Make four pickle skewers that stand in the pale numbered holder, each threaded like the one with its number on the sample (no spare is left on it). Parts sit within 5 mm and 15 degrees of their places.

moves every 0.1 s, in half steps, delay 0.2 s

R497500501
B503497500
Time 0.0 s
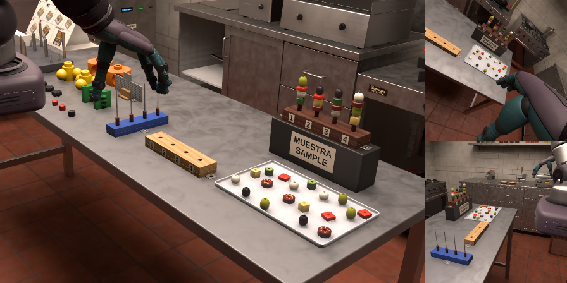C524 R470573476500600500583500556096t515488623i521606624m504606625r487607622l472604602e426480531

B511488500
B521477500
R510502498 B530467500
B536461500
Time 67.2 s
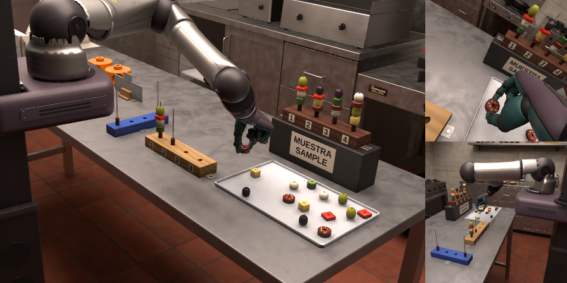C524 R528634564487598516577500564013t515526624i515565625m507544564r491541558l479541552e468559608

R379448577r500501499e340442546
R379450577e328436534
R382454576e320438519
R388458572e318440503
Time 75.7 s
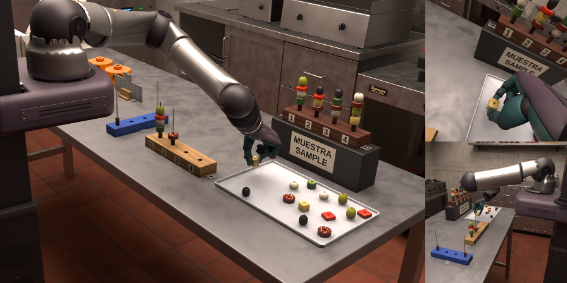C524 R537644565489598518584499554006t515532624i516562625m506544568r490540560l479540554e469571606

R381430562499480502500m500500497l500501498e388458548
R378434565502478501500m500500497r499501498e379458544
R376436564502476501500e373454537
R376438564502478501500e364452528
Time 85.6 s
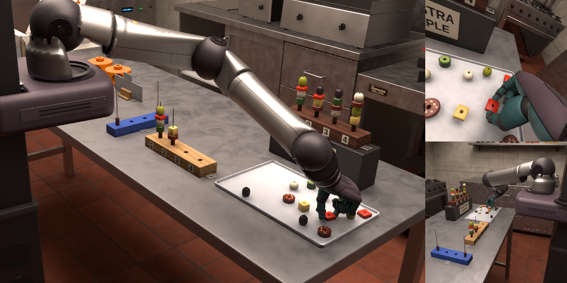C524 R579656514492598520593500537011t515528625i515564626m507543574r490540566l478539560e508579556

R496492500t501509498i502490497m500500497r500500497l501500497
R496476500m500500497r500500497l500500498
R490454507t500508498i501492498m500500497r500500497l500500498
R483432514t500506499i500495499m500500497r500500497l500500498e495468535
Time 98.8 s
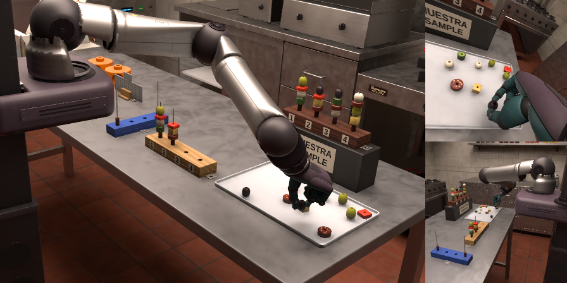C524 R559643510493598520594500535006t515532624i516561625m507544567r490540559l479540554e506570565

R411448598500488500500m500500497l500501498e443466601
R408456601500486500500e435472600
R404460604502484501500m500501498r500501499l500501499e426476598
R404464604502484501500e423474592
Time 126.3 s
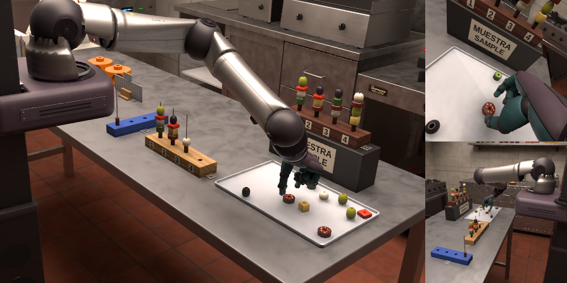C524 R559650532487598516576500564024t515520625i515574626m506544574r490540566l479539560e502573573

R498520499e496520498
R498514499t500506500i500494500e499512497
Rt500505500i500493500e498510499
Rt500505500i500493500
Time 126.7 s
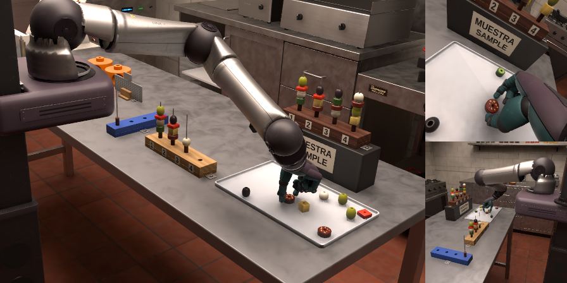C524 R558655532487598516577500564017t515525625i515569626m506544574r490540566l479539560e502575572

Rt500502499i500497499
Rt500506498i501493498m500500498r500500499l500500499
Rt501510497i502490497m500500497r500500497l500500497
R498498499
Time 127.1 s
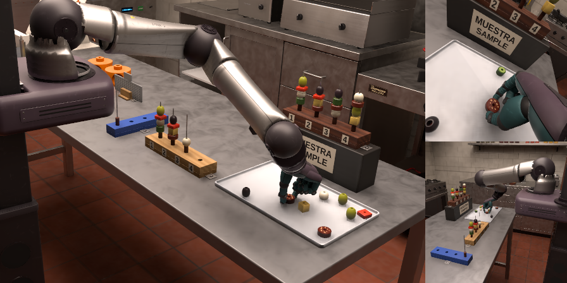C524 R558656532487598516576500564014t515526625i515566626m506544574r490540566l479539559e502576572

R498488499m500500497r500500497l501500497
R497476501m500500497r500500497l501501498
R494454504t500509498m500500497l501501498
R487438509m500500497r500500497l500500498
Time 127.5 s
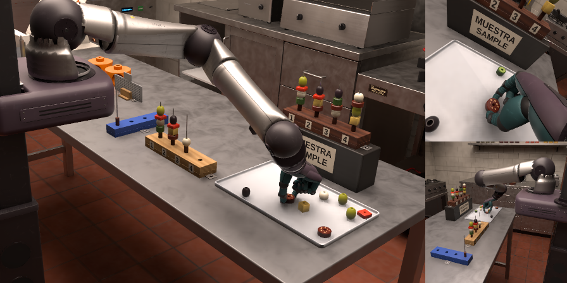C524 R558654532487598516576500564013t515527624i515566626m506544570r490540562l479540556e502575572

R467428524e479462545
R446428541m500500497r500501497l500500498e464464565
R423432557e447464581
R407438569m500500497r500501498l500501498e434460591
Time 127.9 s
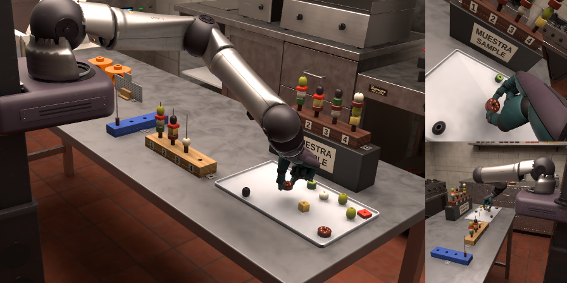C524 R554644535487598516577500564013t515527624i515566626m506544567r490540559l479540554e499569578

R397444576e424456593
R393448581m500501498r500501499e413460594
R390450582e406456589
R389450583e395458586
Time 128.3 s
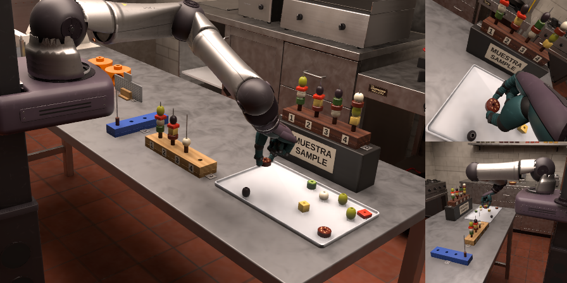C524 R540635547488598516577499564013t515527624i515566626m507544564r490541557l478541552e488562593

R389450583r499501499l500501499e387456578
R389452583e375452575
R390454582e365452568
R390458582e357448558
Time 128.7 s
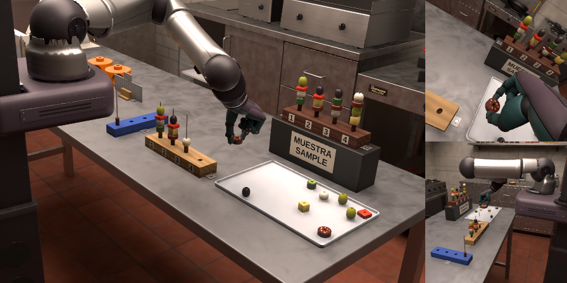C524 R522627561488598516577499564013t515527624i515566626m507545563r490542556l478542551e470555606

R394460579e348452549
R398466574e348454534
R412478563e359464525
R426486552e380472513
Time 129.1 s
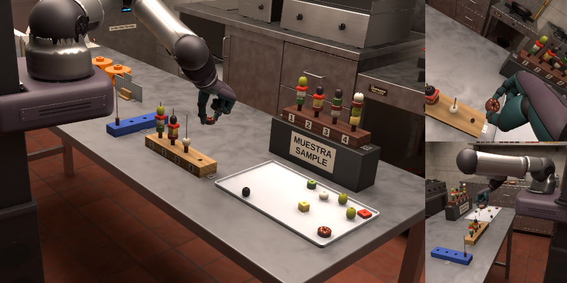C524 R505621574487598516577500564013t515527624i515566626m507545563r490542556l478542551e447548615

R446496537
R463500523
R481502513
R491500505
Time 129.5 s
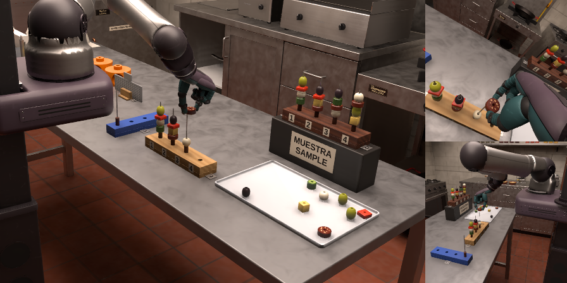C524 R495619582487598516577500564013t515527624i515566626m507545563r490542556l478542551e430544617

hold
hold
hold
hold
hold
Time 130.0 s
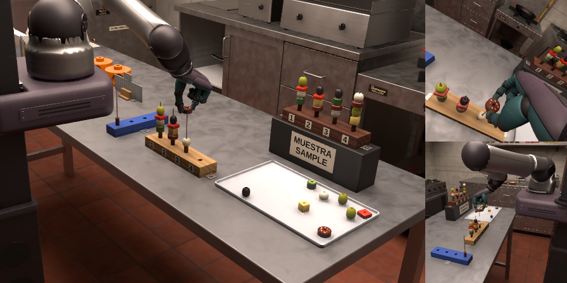C524 R494620582487598516577500564013t515527624i515566626m507545563r490542556l478542551e428544617

R500500496
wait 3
R502500496
R502504496
R502508496
R499512497
R499516497
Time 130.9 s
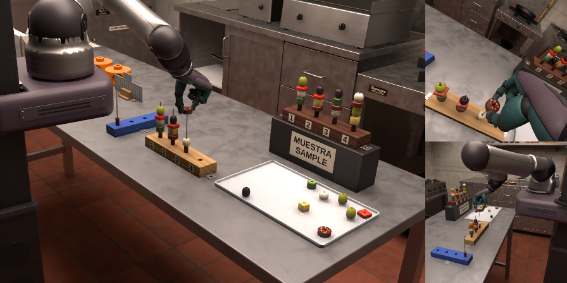C524 R494620582487598516576500564013t515527624i515566626m507545563r490542556l478542551e429544617

R499520497
R500532496
R500546496
R499556497e509542504
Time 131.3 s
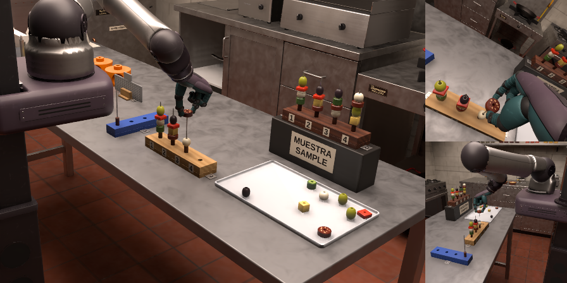C524 R494623582487598516576500564013t515527624i515566626m507545563r490542556l478542551e430546617

R499562497
R499560497
R500552496
R501538498t502509498r500501500
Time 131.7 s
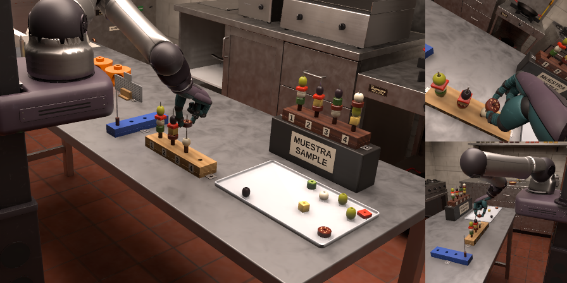C524 R494632582487598516576500564013t515527624i515566626m507545563r490542556l478542551e432553618

R501524498
R499514497
hold
hold
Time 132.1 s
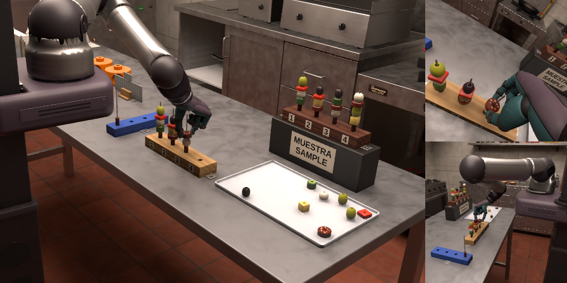C524 R495638582487598516576500564013t516527624i515566626m507545563r490543556l478542551e434556618

hold
R499498497t499507498i500493498
R500496496t500502500i500498500
R507492490t500499500i500501500
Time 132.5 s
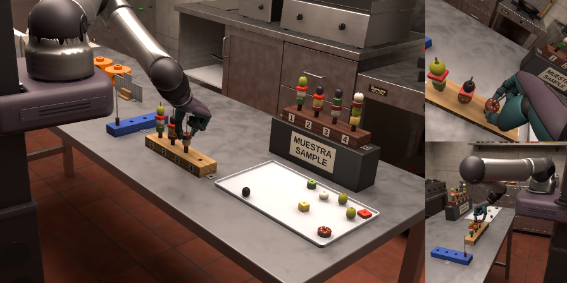C524 R494639582487598516576500564014t517527624i515566626m507545563r490543556l478542551e434556618

R515486481t501497500i501503500
R536478464t500495500i500505500
R557472451500502500500t499499500i500502500m500499503r500499502l500499501e578514487
R587474445500508500500t499499500i500502500m500499505r500497503l500498504e596514482
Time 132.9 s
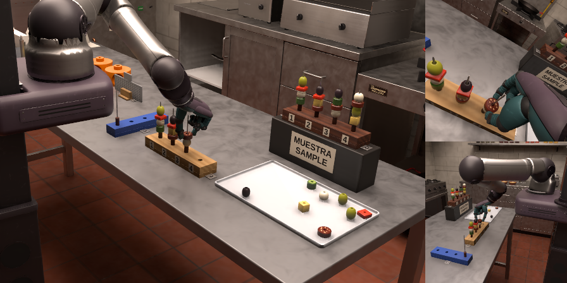C524 R497637580487598516576500564018t517524624i515569626m507545563r490543556l478542551e437556617

R609480444500518500500t499500500m500500506r500498506l501497504e605510473
R618490449500530500500m500500506r500500504l501499505e593500474
R615496451500540500500t499500500m500500505r500500503e574498477
R605500458500546500500m500500502r500500502l500500503e556494479
